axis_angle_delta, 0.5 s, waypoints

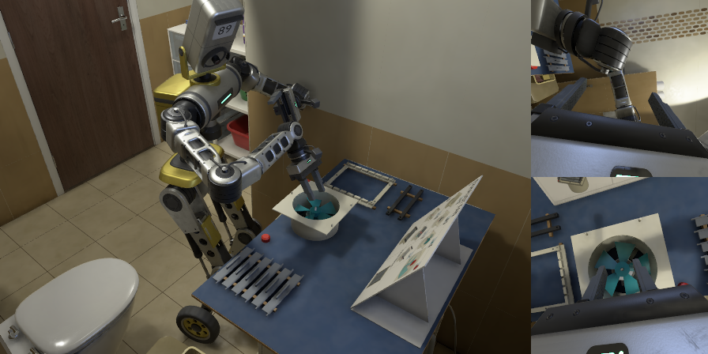R 477 -151 978, 48 -15 -87, -29 -96 0, 46. L 319 -64 1163, -1 -100 2, -34 2 94, 110. Base. Camera 722 -1214 1810, -30 76 -58, 94 35 -1

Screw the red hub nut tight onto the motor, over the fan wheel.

right position: -5.0 -4.8 0.5; rotation: -0.15 0.35 0.92 33.3
left position: 0.1 0.2 0.1; rotation: -0.64 0.77 -0.05 0.5
base: 0.0 0.0 0.0
